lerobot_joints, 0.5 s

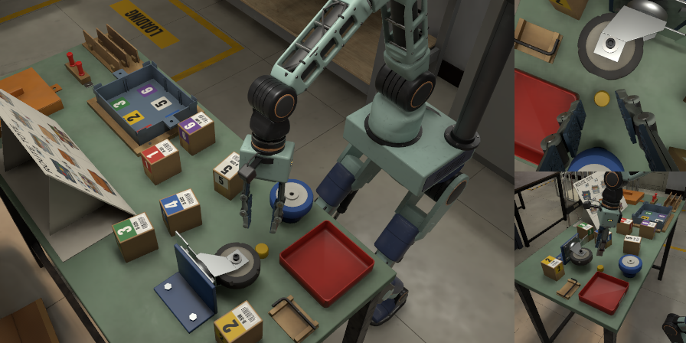R joints 1 14 5 105 8 50 141, 523 68 127, 18 14 -97, 63 -78 1, 44. Torso joints 271. Base. Camera 943 583 1025, -41 -52 -75, -79 61 1
{"j1.pos": 0.9, "j2.pos": 14.0, "j3.pos": 5.4, "j4.pos": 104.8, "j5.pos": 7.7, "j6.pos": 50.3, "j7.pos": 140.6, "grip.pos": 32, "t1.pos": 270.9, "forward.pos": 0.0, "left.pos": 0.0, "turn_left.pos": 0.0}

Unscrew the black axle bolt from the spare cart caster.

{"j1.pos": -6.5, "j2.pos": 33.5, "j3.pos": 3.6, "j4.pos": 71.3, "j5.pos": -1.5, "j6.pos": 74.6, "j7.pos": 149.9, "grip.pos": 32, "t1.pos": 270.9, "forward.pos": -0.1, "left.pos": 0.1, "turn_left.pos": 0.0}
